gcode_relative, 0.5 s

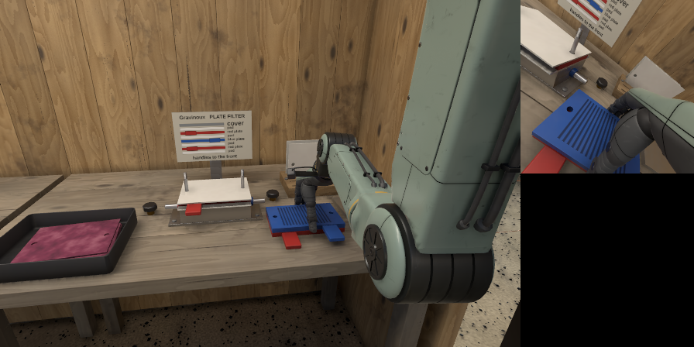R 284 -437 851, 1 -1 -100, 46 -89 1, 115, tips 20 -14 147, 27 123 150, 5 121 151, -16 121 145. Base. Camera 158 280 1261, 32 -87 -37, -94 -35 0

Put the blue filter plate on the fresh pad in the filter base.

G91 G1 X5.3 Y0.1 Z64.9 A0.0 B0.0 C0.0 S101.8
M100 (thumb) -1.1 0.4 -0.6
